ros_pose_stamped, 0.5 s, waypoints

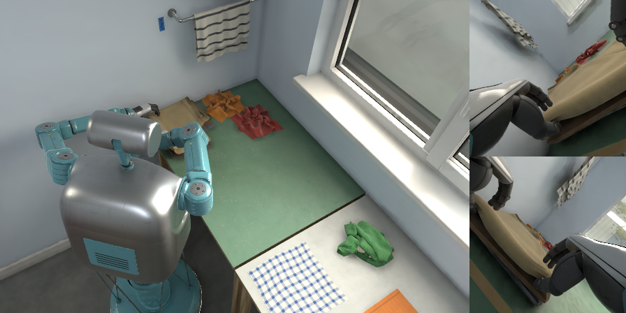R 504 28 863, 40 -26 -88, 74 -48 48, 35, tips 15 22 124, 21 73 126, 4 71 125. L 640 167 864, 41 -26 -88, -73 48 -48, 37, tips 15 -21 124, 21 -73 126, 4 -74 125. Base. Camera -561 -481 2218, 61 12 -78, 23 -97 3
right_pose: {position: {x: 0.5036, y: 0.0282, z: 0.8631}, orientation: {x: 0.852, y: 0.462, z: 0.118, w: 0.218}}
right_gripper: {position: 0.0355}
right_thumb: {thumb_x: 0.0154, thumb_y: 0.0217, thumb_z: 0.1244}
right_index: {index_x: 0.0210, index_y: 0.0735, index_z: 0.1255}
right_middle: {middle_x: 0.0043, middle_y: 0.0708, middle_z: 0.1253}
left_pose: {position: {x: 0.6401, y: 0.1666, z: 0.8639}, orientation: {x: -0.462, y: 0.851, z: -0.218, w: 0.121}}
left_gripper: {position: 0.0371}
left_thumb: {thumb_x: 0.0152, thumb_y: -0.0214, thumb_z: 0.1244}
left_index: {index_x: 0.0210, index_y: -0.0733, index_z: 0.1255}
left_middle: {middle_x: 0.0043, middle_y: -0.0739, middle_z: 0.1252}
base: {forward: 0.0000, left: 0.0000, turn_left: 0.000}

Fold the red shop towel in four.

right_pose: {position: {x: 0.5011, y: 0.0295, z: 0.8709}, orientation: {x: 0.852, y: 0.461, z: 0.118, w: 0.218}}
right_gripper: {position: 0.0414}
right_thumb: {thumb_x: 0.0154, thumb_y: 0.0188, thumb_z: 0.1243}
right_index: {index_x: 0.0210, index_y: 0.0758, index_z: 0.1252}
right_middle: {middle_x: 0.0042, middle_y: 0.0753, middle_z: 0.1253}
left_pose: {position: {x: 0.6379, y: 0.1680, z: 0.8710}, orientation: {x: -0.463, y: 0.851, z: -0.218, w: 0.120}}
left_gripper: {position: 0.0422}
left_thumb: {thumb_x: 0.0152, thumb_y: -0.0174, thumb_z: 0.1244}
left_index: {index_x: 0.0210, index_y: -0.0759, index_z: 0.1252}
left_middle: {middle_x: 0.0043, middle_y: -0.0749, middle_z: 0.1252}
base: {forward: 0.0000, left: -0.0003, turn_left: 0.000}
